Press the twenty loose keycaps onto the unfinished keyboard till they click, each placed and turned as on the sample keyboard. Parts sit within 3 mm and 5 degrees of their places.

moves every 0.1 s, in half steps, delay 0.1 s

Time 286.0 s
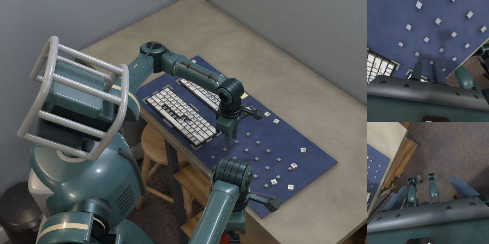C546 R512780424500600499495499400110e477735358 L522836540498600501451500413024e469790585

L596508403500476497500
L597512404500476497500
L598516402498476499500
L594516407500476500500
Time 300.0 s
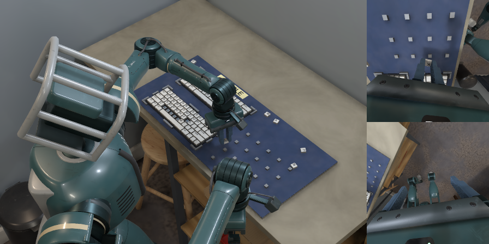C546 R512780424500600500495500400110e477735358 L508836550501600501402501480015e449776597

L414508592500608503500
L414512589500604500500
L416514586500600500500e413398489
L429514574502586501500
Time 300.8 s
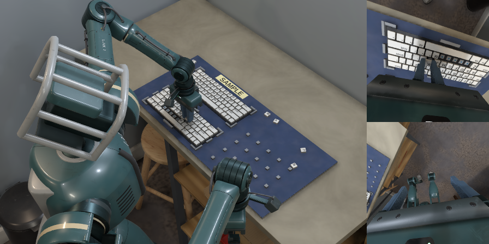C546 R512780424500600500495500400110e477735358 L482840578500600501438499579015e422745596

hold
hold
hold
L500506500
L498512499
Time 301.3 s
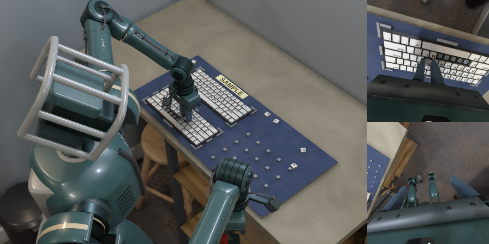C546 R512780424500600500495500400110e477735358 L482841578500600501439499579015e422745596

L498512499
L500506500500502500510
L502502501500502500506
hold
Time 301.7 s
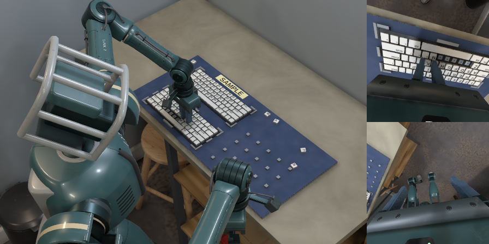C546 R512780424500600500495500400110e477735358 L482842578499600501440499580021e423745596

hold
hold
L501496498
L501494498
L500494500
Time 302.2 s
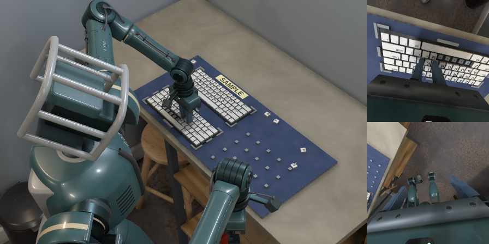C546 R512780424500600500495500400110e477735358 L482842578499600501440499580021e422745596

hold
hold
hold
L500500500500500500479
hold
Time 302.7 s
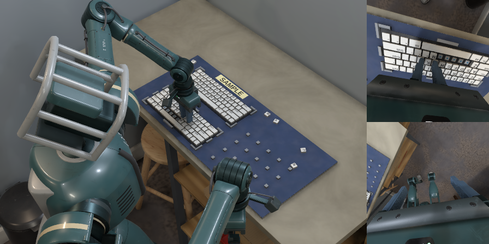C546 R512780424500600500495500400110e477735358 L482841578499600501440499580018e422745596

hold
hold
hold
hold
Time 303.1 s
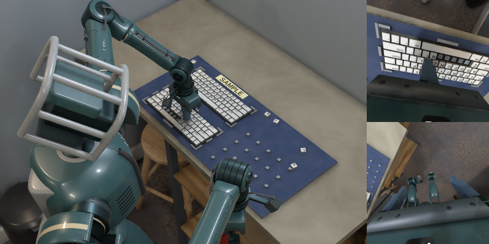C546 R512780424500600500495500400110e477735358 L482841578500600501440499580000e422745596

L500504500
L498510499
L498516499
L500518500
L500522500499500502500
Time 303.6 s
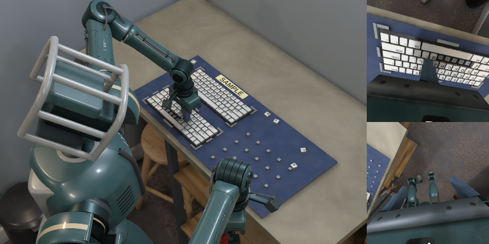C546 R512779424500600500495500400110e477735358 L482842578500600501440499580000e423745596

hold
hold
L500500500
L506482500500498500524
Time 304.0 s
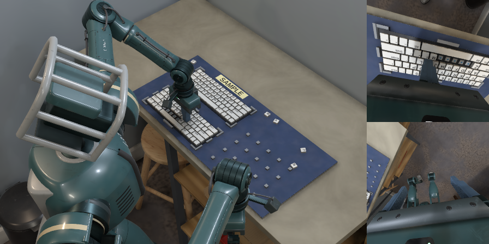C546 R512780424500600500495500400110e477735358 L482843578499600501440499580000e423746596

L531472497500496500500
L562472495500492500500
L599480492500486500500
L626484491500482500500
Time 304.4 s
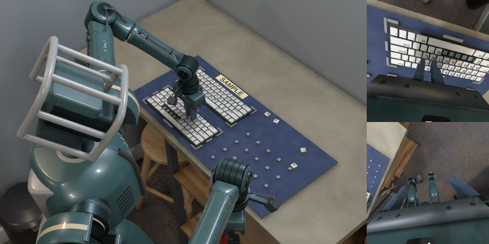C546 R512779424500600500495500400110e477735358 L490838577499600501436499577024e429753598

L635488489500482500500
L637492490500482500500
L637498490501482498500
L637506490501480498500e620590455
